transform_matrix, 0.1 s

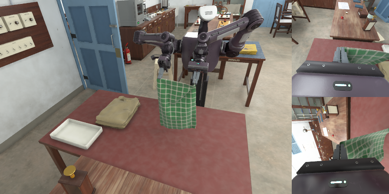R 585 -171 441, 82 0 -57, -57 -1 -82, 2. L 586 40 441, 82 0 -57, 0 -100 0, 2. Base. Camera 1483 148 932, -76 -36 -55, -38 92 -7
right matrix: 0.004 -0.569 0.822 0.585 -1.000 -0.009 -0.001 -0.171 0.008 -0.822 -0.569 0.441; gripper: 0.002
left matrix: 0.575 -0.002 0.818 0.586 -0.001 -1.000 -0.002 0.040 0.818 0.000 -0.575 0.441; gripper: 0.002
base: 0.000 0.000 0.000

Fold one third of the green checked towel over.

right matrix: 0.004 -0.569 0.822 0.585 -1.000 -0.008 -0.001 -0.171 0.008 -0.822 -0.569 0.441; gripper: 0.000
left matrix: 0.575 -0.002 0.818 0.586 -0.002 -1.000 -0.002 0.040 0.818 0.000 -0.575 0.441; gripper: 0.000
